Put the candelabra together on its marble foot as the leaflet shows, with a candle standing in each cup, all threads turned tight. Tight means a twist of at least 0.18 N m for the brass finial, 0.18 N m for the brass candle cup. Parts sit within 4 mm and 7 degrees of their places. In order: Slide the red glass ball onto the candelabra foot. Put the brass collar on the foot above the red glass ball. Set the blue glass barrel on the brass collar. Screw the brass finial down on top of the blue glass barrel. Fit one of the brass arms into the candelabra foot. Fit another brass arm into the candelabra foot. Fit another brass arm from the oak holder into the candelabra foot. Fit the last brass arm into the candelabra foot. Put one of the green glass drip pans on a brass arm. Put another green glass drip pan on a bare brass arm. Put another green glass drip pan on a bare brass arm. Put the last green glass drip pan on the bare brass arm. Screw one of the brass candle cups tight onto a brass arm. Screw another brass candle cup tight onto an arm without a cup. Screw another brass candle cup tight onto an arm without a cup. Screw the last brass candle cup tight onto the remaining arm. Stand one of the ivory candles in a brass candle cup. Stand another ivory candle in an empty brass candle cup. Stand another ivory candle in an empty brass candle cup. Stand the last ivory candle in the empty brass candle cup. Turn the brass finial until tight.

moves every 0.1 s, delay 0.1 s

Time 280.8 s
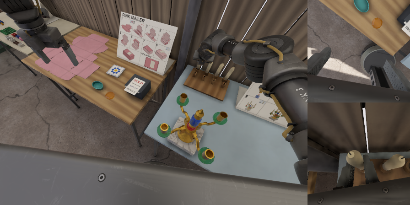C557 R578635423521576561594500467020e581558326 L409586353500600500599500488110e377501302

R501469500
R500475500
R500485500
R500494500
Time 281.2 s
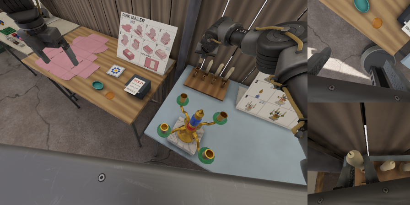C557 R578625423521576561594500467020e583551326 L409586353500600500599500488110e377501302

hold
hold
hold
R495496488500492500500
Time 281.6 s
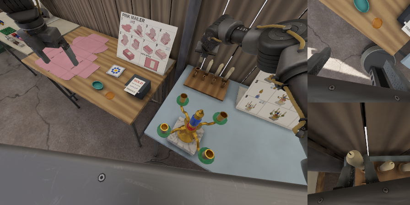C557 R578625423521577561594500467020e583551326 L409586353500600500599500488110e377501301

R489492475500484500500e548483486
R484486457500474500500e570480478
R479482446500468501500e573482470
R476479439500464501500e568480466
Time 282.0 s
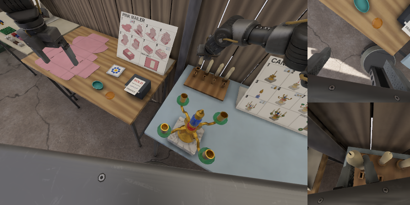C557 R573621409504576565600499495020e605544318 L409586353500600500599500488110e377501301

R474479436500463501500e559480464
R473480436499463500500e549483465
R474481435499462500500e542485466
R474480434499462500500e536486467
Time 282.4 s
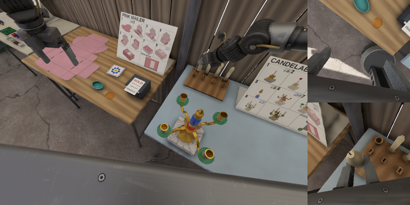C557 R563613385474576559591499542020e625537305 L409586353500600500599500488110e378501302

R475481433499462501500e531488469
R475480433499462501500e524489473
R475479432500461501500e520488475
R476480432500462500500
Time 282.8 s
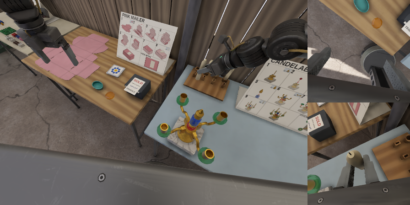C557 R554606360449576539560499580020e635533295 L409586353500600500599500488110e377501302

R477480432499463500500
R479481434499463500500
R481481436499465500500
R485485448499471500500
